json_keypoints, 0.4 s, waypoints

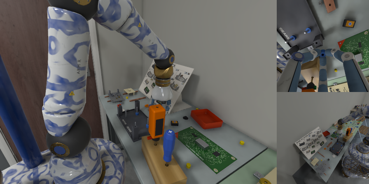R 414 -14 103, 1 -1 -100, 42 -91 1, 11, tips 0 -14 147, 12 7 146, -11 7 147. Base. Camera 36 -347 437, 56 73 -40, 79 -61 0
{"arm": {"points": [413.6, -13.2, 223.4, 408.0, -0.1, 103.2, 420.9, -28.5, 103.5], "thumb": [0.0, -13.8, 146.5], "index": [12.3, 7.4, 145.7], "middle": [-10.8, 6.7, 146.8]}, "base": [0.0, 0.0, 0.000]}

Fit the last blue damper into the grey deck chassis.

{"arm": {"points": [399.7, 108.3, 226.3, 392.9, 115.3, 106.3, 406.6, 100.7, 106.3], "thumb": [0.0, -4.8, 142.5], "index": [3.1, 1.8, 141.1], "middle": [-0.1, -1.1, 140.8]}, "base": [0.0, -0.1, 0.000]}
